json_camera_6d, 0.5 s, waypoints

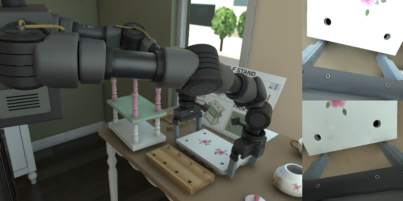R 308 226 883, -8 88 47, 82 -21 53, 110. L 153 140 1087, 6 95 29, -82 22 -53, 110. Base. Camera 567, 1 -92 -38
{"right": {"position": [0.308, 0.226, 0.883], "rotation": [-0.566, -0.427, 0.705, 0.821, -0.210, 0.531], "gripper": 0.110}, "left": {"position": [0.153, 0.140, 1.087], "rotation": [0.573, 0.204, -0.794, -0.817, 0.217, -0.534], "gripper": 0.110}, "base": [0.000, 0.000, 0.000]}

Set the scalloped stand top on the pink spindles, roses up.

{"right": {"position": [0.302, 0.224, 0.891], "rotation": [-0.567, -0.427, 0.704, 0.820, -0.214, 0.531], "gripper": 0.110}, "left": {"position": [0.159, 0.145, 1.081], "rotation": [0.572, 0.204, -0.795, -0.818, 0.217, -0.533], "gripper": 0.110}, "base": [0.000, 0.000, 0.000]}
